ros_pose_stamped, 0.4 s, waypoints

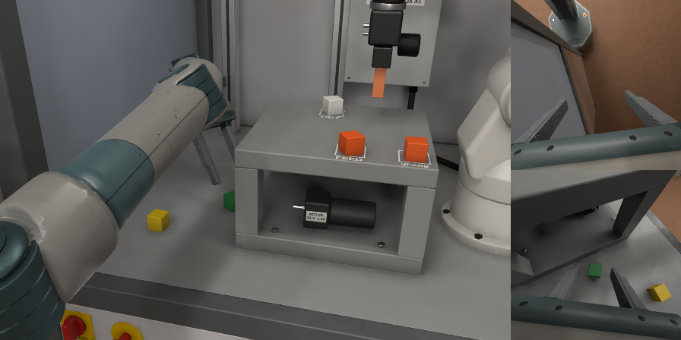R 724 -201 80, -28 -50 -82, -87 48 0, 66. L 623 241 390, 0 0 -100, 0 100 0, 128. Camera -177 -596 537, 85 31 -41, 35 -94 0
right_pose: {position: {x: 0.7240, y: -0.2009, z: 0.0801}, orientation: {x: 0.484, y: -0.822, z: 0.153, w: 0.258}}
right_gripper: {position: 0.0658}
left_pose: {position: {x: 0.6228, y: 0.2405, z: 0.3899}, orientation: {x: 0.001, y: -1.000, z: 0.000, w: 0.001}}
left_gripper: {position: 0.1280}

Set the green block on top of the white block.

right_pose: {position: {x: 0.7151, y: -0.2161, z: 0.0229}, orientation: {x: 0.477, y: -0.825, z: 0.146, w: 0.264}}
left_pose: {position: {x: 0.6228, y: 0.2404, z: 0.3900}, orientation: {x: 0.001, y: -1.000, z: 0.000, w: 0.001}}
